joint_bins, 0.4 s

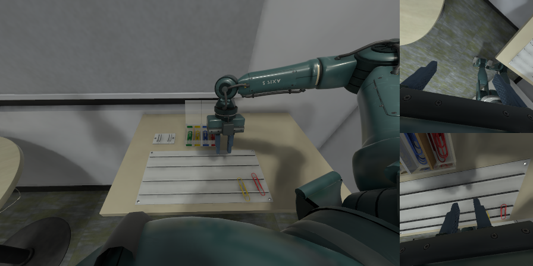R joints 107 54 -117 111 -68 80 -112, 369 -227 59, -28 9 -95, -30 -95 0, 28. L joints -8 137 20 84 136 -100 11, 389 395 374, 0 0 -100, 0 -100 0, 110. Torso joints 375. Base. Head -22 44. Camera 105 -31 445, 67 -27 -69, -38 -93 0

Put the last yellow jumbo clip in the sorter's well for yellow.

120 153 118 159 145 136 119 66 128 128 128 128 128 128 128 255 128 128 128 128 128 128
